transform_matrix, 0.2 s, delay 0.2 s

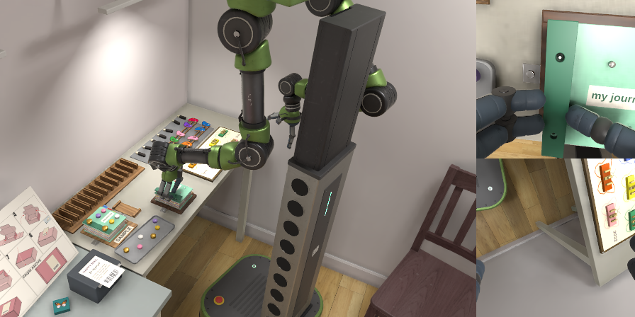R 190 -221 189, 41 0 -91, 91 0 41, 126, tips 0 -75 146, 12 74 147, -12 74 147. L 333 250 53, -2 7 -100, 21 -98 -7, 16, tips 0 17 129, 12 -16 131, -12 -16 130. Base. Camera -586 1140 1179, 47 -66 -59, -78 -62 8
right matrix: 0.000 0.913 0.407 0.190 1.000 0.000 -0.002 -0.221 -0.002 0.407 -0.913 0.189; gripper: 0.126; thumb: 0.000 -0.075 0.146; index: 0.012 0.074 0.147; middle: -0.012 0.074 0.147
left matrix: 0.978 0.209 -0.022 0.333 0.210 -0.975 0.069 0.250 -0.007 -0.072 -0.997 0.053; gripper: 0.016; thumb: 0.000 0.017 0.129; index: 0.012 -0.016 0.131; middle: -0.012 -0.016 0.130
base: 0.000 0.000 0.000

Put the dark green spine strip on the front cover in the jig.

right matrix: 0.000 0.914 0.407 0.189 1.000 0.000 -0.001 -0.221 -0.001 0.407 -0.914 0.189
left matrix: 0.978 0.208 -0.022 0.333 0.210 -0.975 0.069 0.250 -0.007 -0.072 -0.997 0.046; gripper: 0.000; thumb: 0.000 0.012 0.127; index: 0.012 -0.013 0.129; middle: -0.012 -0.013 0.129
